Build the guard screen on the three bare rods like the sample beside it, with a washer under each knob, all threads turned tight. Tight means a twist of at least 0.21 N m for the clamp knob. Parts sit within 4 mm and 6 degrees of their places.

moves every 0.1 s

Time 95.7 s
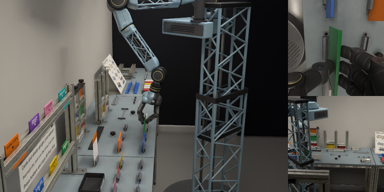C517 R500684739473596502404473505002t500486676i530511678m500511678r470511678e461522762

R482454507500500499500e500444515
R469454511500500498500e503435520
R459458515500500498500e507433521
R455460520500500498500e511434521
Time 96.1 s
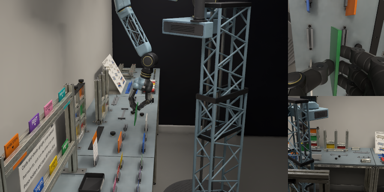C517 R486665744475597501403475505001t500486676i530511678m500511678r470510678e462497769

R456460524500501498500e515437519
R458461530500501498500
R461463535500500498500
R464465541
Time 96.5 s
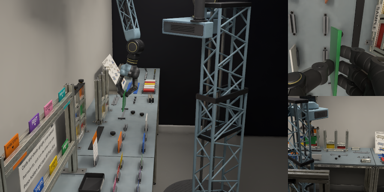C517 R469649757477597501403477505001t500486676i530511678m500511678r470510678e469472778

R469467545500500499500r500495499
R474469550
R478472554500500499500
R482475557500500499500
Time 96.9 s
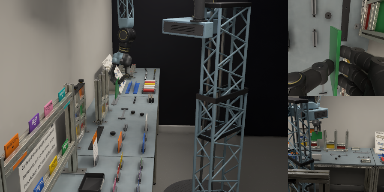C517 R458636778479598501402479506001t500486676i530511678m500511678r470511679e478455791

R484477559
R486478559
R487478559500500499500
R487478559
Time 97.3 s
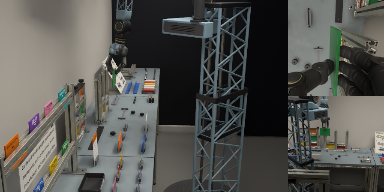C517 R451627804480598501402480506001t500486676i530511678m500511678r470511679e487447806

R486478559
R486479559
R487479559
R487479558501501499500
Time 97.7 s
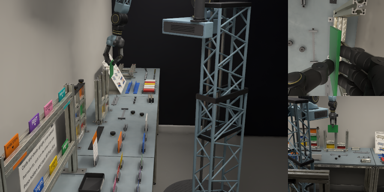C517 R445618829480598501402480506001t500486676i530511678m500511678r470511679e495441819

R488479554
R490484542
R494489530500500500500
R497494515
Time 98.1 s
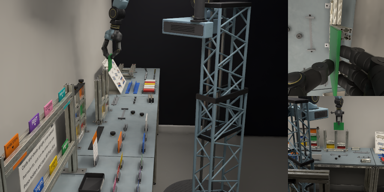C517 R442612845481598501402481506001t500486676i530511678m500511678r470511679e500439825

hold
R499500499
hold
hold
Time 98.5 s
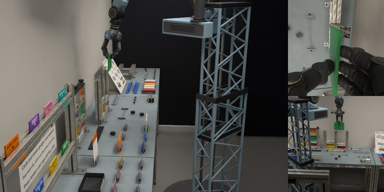C517 R441612845481598501402481506001t500486676i530511678m500511678r470511679e500439826

hold
R495499505
R487500511e493506496
R478502518501500499500i500495498r500494497e487512495
